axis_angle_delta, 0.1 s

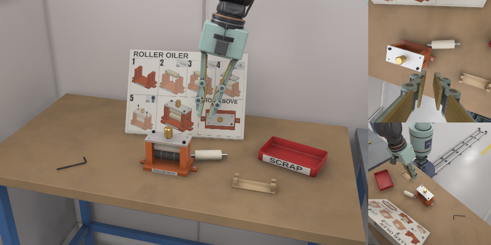R 538 -572 210, 17 18 -97, -97 -12 -19, 19. Camera 301 475 721, 25 -85 -46, -96 -28 0

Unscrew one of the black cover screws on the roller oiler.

position: 1.5 1.0 -0.3; rotation: -0.57 0.42 0.71 14.9
